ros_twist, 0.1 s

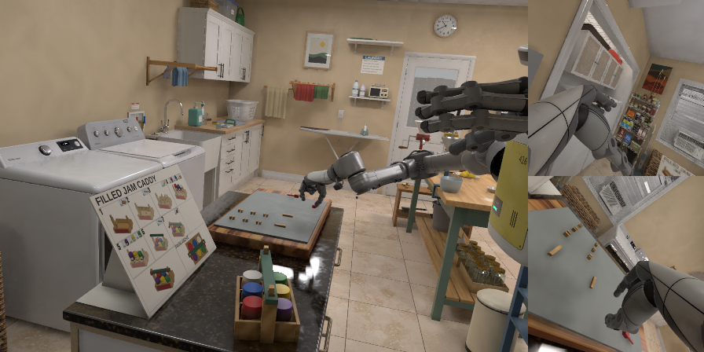R 616 -446 1051, 10 -39 -92, 96 -20 19, 22, tips 14 24 134, 16 78 136, 7 47 80, -11 44 71. L 390 469 1435, 86 -37 -34, -49 -78 -40, 104, tips 9 10 133, 25 -112 135, 6 -113 135, -11 -113 131. Base. Camera 498 975 1465, 20 -95 -23, -97 -23 9

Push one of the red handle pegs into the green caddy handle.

right_twist: {linear: {x: -0.005, y: -0.208, z: -0.027}, angular: {x: -0.49, y: 0.42, z: -0.28}}
right_gripper: {position: 0.022}
right_thumb: {thumb_x: 0.000, thumb_y: 0.000, thumb_z: 0.000}
right_index: {index_x: 0.000, index_y: 0.000, index_z: 0.000}
right_middle: {middle_x: 0.000, middle_y: 0.000, middle_z: 0.000}
right_ring: {ring_x: 0.000, ring_y: 0.000, ring_z: 0.000}
left_twist: {linear: {x: 0.000, y: 0.000, z: 0.000}, angular: {x: 0.00, y: 0.00, z: 0.00}}
left_gripper: {position: 0.104}
left_thumb: {thumb_x: 0.000, thumb_y: 0.000, thumb_z: 0.000}
left_index: {index_x: 0.000, index_y: 0.000, index_z: 0.000}
left_middle: {middle_x: 0.000, middle_y: 0.000, middle_z: 0.000}
left_ring: {ring_x: 0.000, ring_y: 0.000, ring_z: 0.000}
cmd_vel: {linear: {x: 0.000, y: 0.000}, angular: {z: 0.00}}
